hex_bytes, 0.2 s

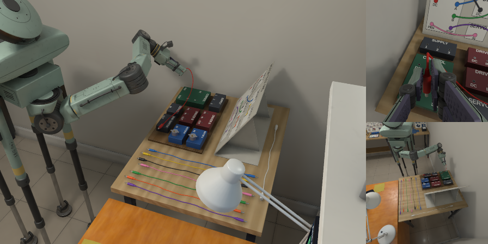R -8 873 1543, 78 62 -8, -8 -3 -100, 11. Base. Camera 1059, 0 61 79, 100 0 0

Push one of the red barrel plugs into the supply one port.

89E76DA967EE81281DFEF800800800
